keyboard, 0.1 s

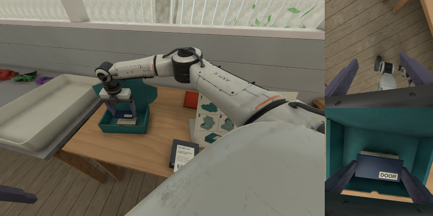R -213 454 409, 0 100 7, 100 0 -4, 105. L -383 377 -12, 0 100 0, 54 0 84, 100. Base. Head -36 45. Camera 1348, 0 71 71, 100 0 0

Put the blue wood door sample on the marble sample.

R> f14 x10
